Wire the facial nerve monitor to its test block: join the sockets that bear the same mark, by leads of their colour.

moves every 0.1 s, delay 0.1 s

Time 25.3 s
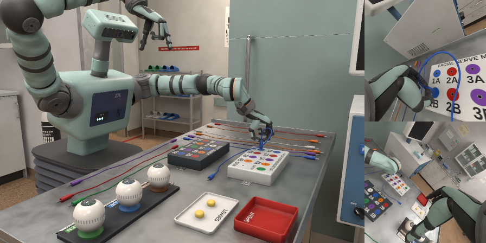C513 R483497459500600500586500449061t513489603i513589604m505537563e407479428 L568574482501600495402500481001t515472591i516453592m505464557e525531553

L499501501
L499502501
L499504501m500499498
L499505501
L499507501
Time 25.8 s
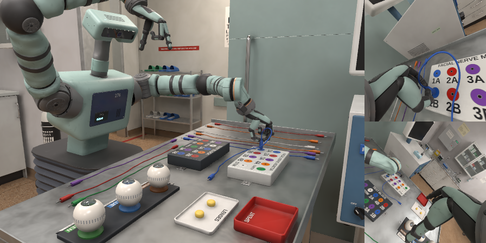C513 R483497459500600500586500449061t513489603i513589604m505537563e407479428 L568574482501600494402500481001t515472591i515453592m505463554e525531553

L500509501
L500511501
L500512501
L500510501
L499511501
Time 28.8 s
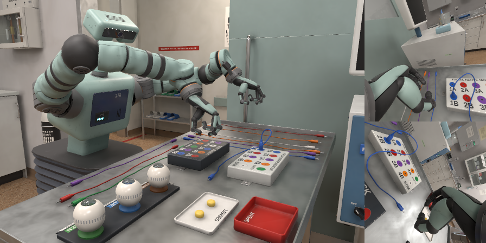C513 R519564445485595473589501454007t515525590i516551590m505537562e443506429 L562541502502590457400500495011t514478590i514444592m505463562e526520595

R508532497m500500501 L482467540501516500500
R504523498499500500500i499502500 L481472544501518500500
R502515499499500500500 L480475546500519501500
R501507499 L480479546500519501500
L481481545500518500500
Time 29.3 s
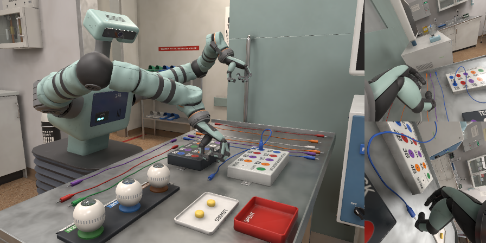C513 R523578443485594470589500455010t515524591i514556591m505537562e447513430 L551524528488590458405501530011t514478590i514444592m505463562e515515620

L483484539501516500500
L485487532501514501500
L489491523500510501500
L493494516500507501500
L496496508
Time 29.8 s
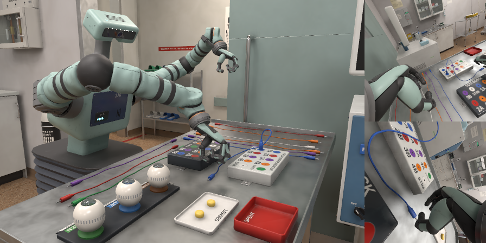C513 R523578443485594470589500454010t515524591i514556591m505537562e447513430 L544519544479590462413501549011t514478590i514444592m505463562e502511633

hold
hold
hold
hold
R497498500
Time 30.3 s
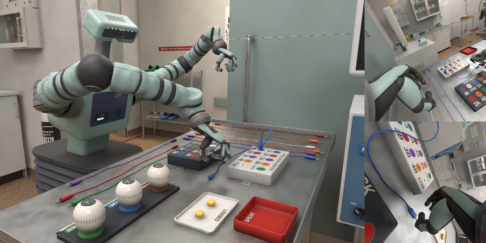C513 R523578443485594470589500454010t515524591i514556591m505537562e447513430 L544519545478590463414500551011t514478590i514444592m505463562e501511633

R497497500 L498499499
hold
hold
R498503499498500501500
R498507498495499503500e506507504
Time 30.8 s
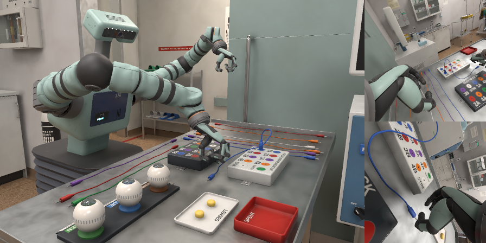C513 R523579443484594469589500455010t515524591i514556591m505537562e447513430 L544519545478590463414500551011t514478590i514444592m505463562e502511633

R498512498493499503500
R498517498492499503500
R498516498494500503500
R498514499496500502500
R498510499
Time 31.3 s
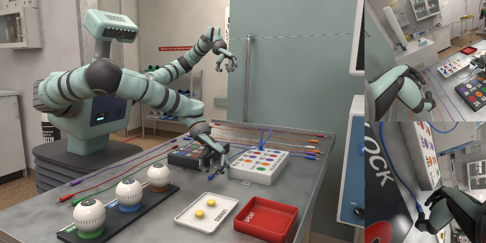C513 R522587442479589458590500455010t515524591i514556591m505537562e452516433 L544519545478590463414500551011t514478590i514444592m505463562e501511633

R498507499
hold
R500501500t500499500
hold
Rt501500500
Rt501504499i501497499m500500499
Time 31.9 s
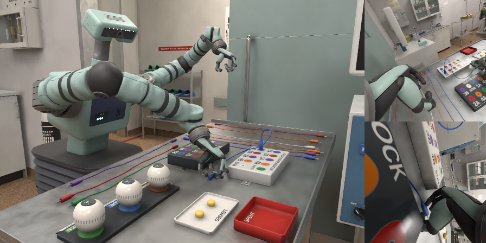C513 R522589441480589458589499455010t514524590i514555591m505537562e452518433 L543519545478590463414500551011t514478590i514444592m505463562e502511633

Rt501508497i501493497m500500497
Rt502511496i502490496
Rt501511496i501491496m500500497
R499499500t502514493i502488494m500500497
Rt502514493
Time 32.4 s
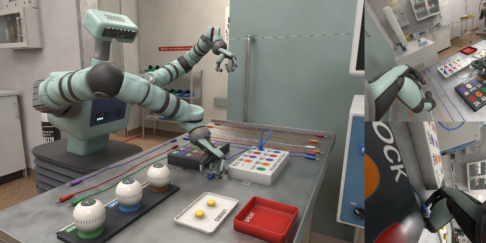C513 R522589441480589458589499455000t515530589i518550589m505537558e452518433 L543519545478590463414500551011t514478590i514444592m505463562e502511633

Rt502515492i502486493m500500497
Rt502515491i499485492
R501501501499499502500t503515491m500500498
Rt504516490m500500498
hold
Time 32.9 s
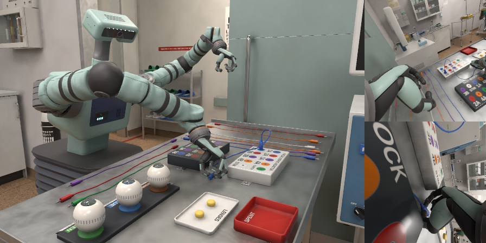C513 R522589442479588458590500456000t514530590i517549590m505537555e452518434 L544519545478590462414500551011t514478590i514444592m505463562e502511633

R499499499501500500500
R499491500503500499500t504517490i502486491m500501499
R498480500506499498500
R496469502510499496500
R494463503514499493500t502513492i503489493m500501499
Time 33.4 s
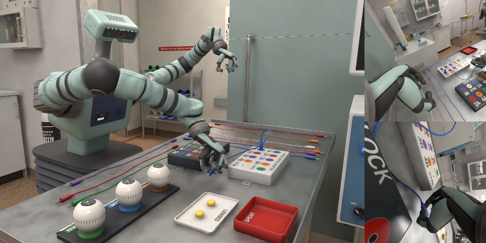C513 R522582442483592466590500457001t516530590i515549591m505538553e448514429 L544519545478590463414500551011t514478590i514444592m505463562e502511633

R492462505516499492500t501510494i502492495
R492464506517499493500t500512493i502490494
R492467506517498493500t501514492i503488493
R491470507517498492500t501515491i503487492
R490473508517499492500t501517489i503485490
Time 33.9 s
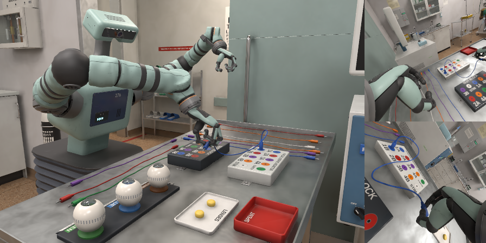C513 R518564447499600496591500459002t516530590i515550591m505538552e433510419 L544519545478590463414500551011t514478590i514444592m505463562e501511633

R490475509518499493500
R490479510518498493500t502518489i504484490
R490483510518498493500
R490486510518499493500
R489488510518499493500
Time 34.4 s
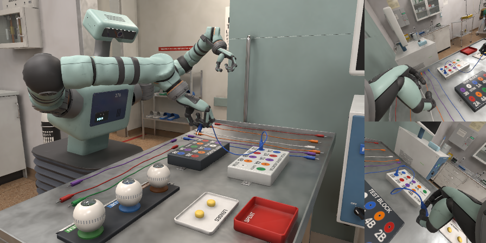C513 R514553453512595529592500462001t516530590i515550591m505538552e422514411 L544519545478590463414500551011t514478590i514444592m505463562e501511633

R489492511518498493500
R489495511517498493500
R489497511517498493500
R489500512518498493500
R489504512518499494500
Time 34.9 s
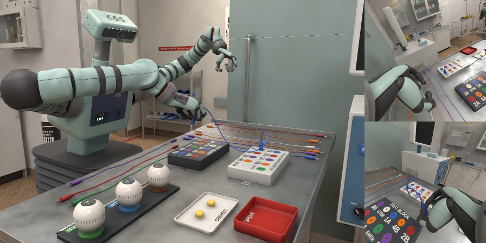C513 R509550461523578558594499465001t516530590i515550591m505538552e412524406 L544519545478590463414500551011t514478590i514444592m505463562e501511633

R489509512518499494500
R490516512518498494500
R491523510518498494500
R493529507515499495500t500516489i503484490
R495531505511499496500t499512493i502488493
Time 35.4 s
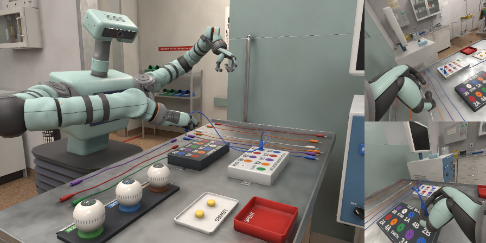C513 R504562467529551581594500467001t516530590i516550591m505538552e405539404 L544519545478590463414500551011t514478590i514444592m505463562e502511633

R497525503507499497500t499508496i502492496
R498518502504500498500
R499509501502500499500
Rt503507497
hold
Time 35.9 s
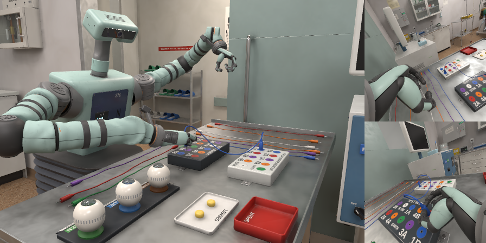C513 R504569468529545584595499467000t513531589i517549591m505538552e404547404 L544519545478590463414500551011t514478590i514444592m505463562e502511633

hold
hold
hold
hold
hold
hold
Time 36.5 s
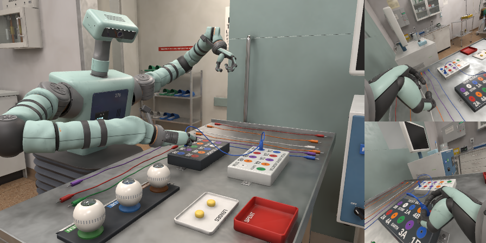C513 R504569468529545584595499467000t514531590i517549591m505538552e404546404 L544519545478590463414500551011t514478590i514444592m505463562e502511633

hold
R499499501
R498499503503500499500
R496500504507500498500
R494502505510500497500
R493503506513500496500
R493503508515500495500
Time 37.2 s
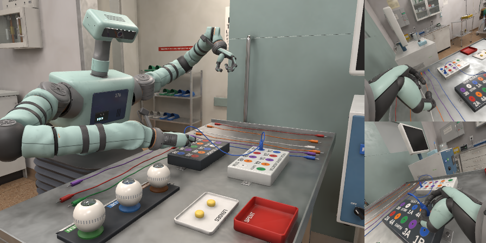C513 R503570470531531590595500467000t514531590i517549591m505538552e401552405 L544519545478590463414500551011t514478590i514444592m505463562e502511633

R493504509515500495500
R494504508513500496500
R495503506510500497500e506493499
R497503504e506492499
R498504502
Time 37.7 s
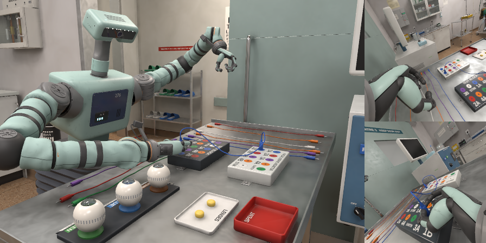C513 R500572473532510594595500467000t514531590i517549591m505538552e401554405 L544519545478590463414500551011t514478590i514444592m505463562e502511633

R498504502
R499503501500500500500
R499502501t503508496i501491494
Rt503510495i501489493
Rt502512494i501487492
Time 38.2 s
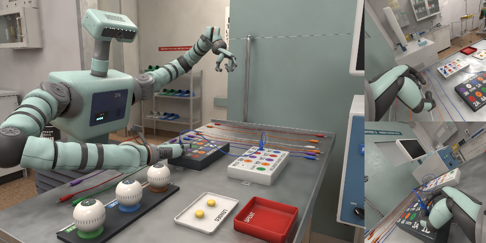C513 R500574473532510594595500467000t516531590i518549591m505538552e402554405 L544519545478590463414500551011t514478590i514444592m505463562e502511633

Rt502514493i500486491
Rt501515492i500485490
Rt501517490i503484489
R499497501i504484489
R499495501498500501500
